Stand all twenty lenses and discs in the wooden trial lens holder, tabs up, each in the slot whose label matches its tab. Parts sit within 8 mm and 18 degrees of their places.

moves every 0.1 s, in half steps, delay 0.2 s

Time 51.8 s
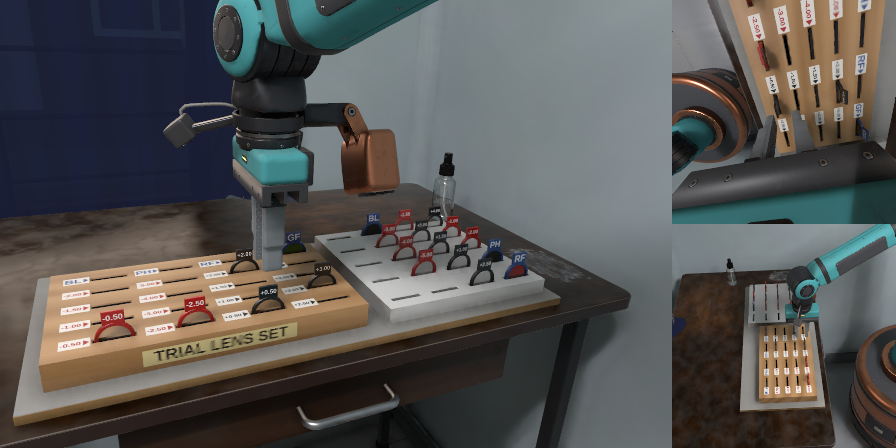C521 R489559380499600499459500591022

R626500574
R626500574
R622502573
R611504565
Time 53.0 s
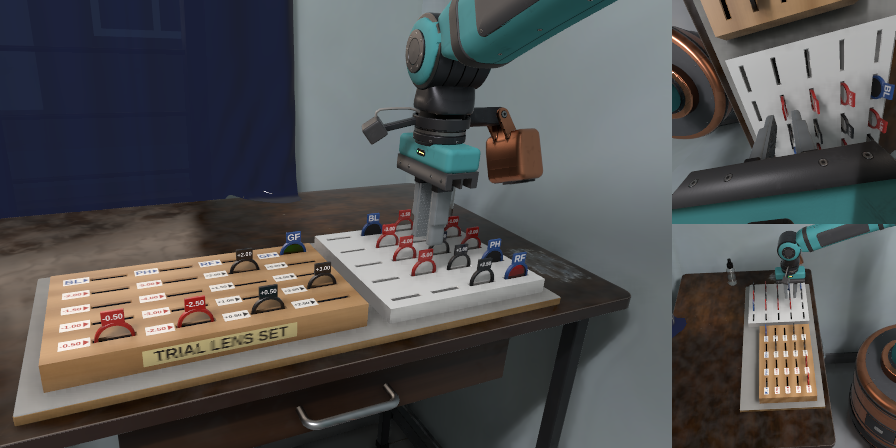C521 R535563408499600500459500591022

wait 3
R499498498
hold
hold
R500518497
R500536497
R500540497
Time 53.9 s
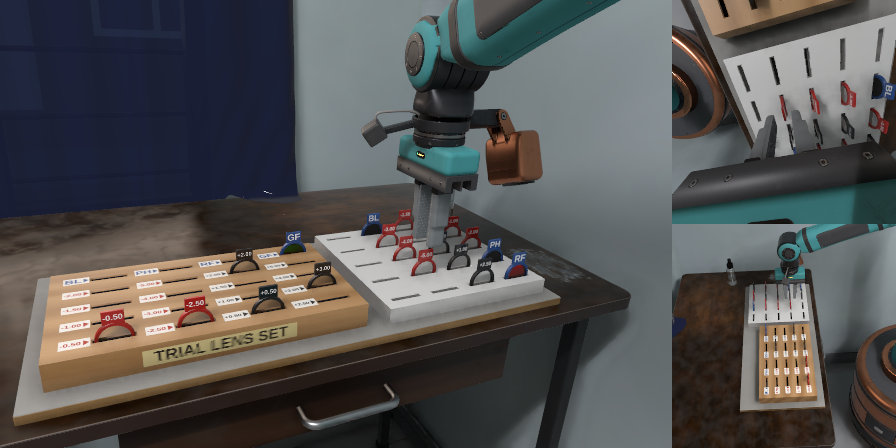C521 R535563408500600500459500591022

R499528498500500500478
hold
R500500497
hold
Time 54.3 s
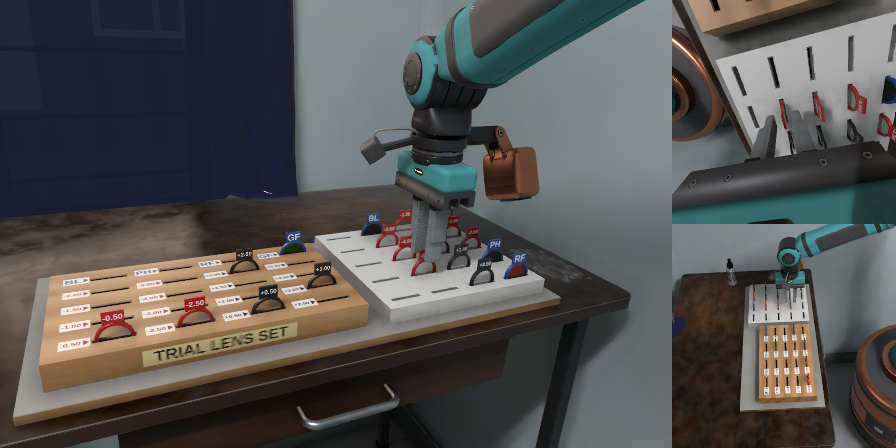C521 R535569408500600500459500591021

hold
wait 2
R502484499
R500468500
R496442498
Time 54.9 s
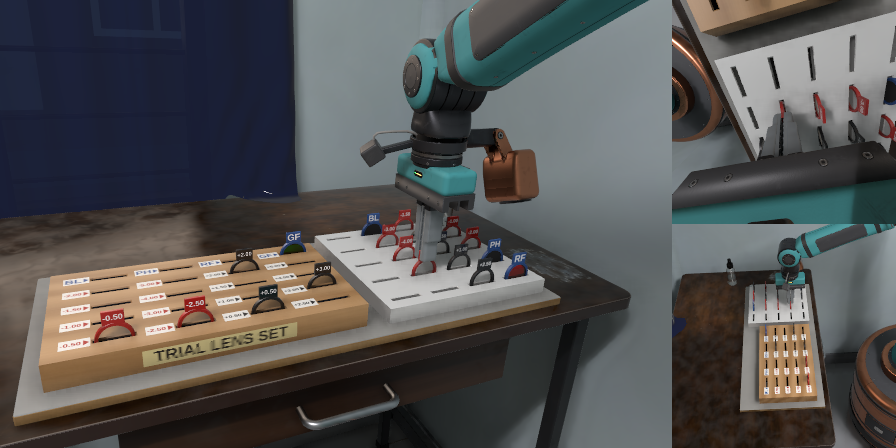C521 R535569408500600500459500591002

R488424497
R459418489
R425424482
R395444475
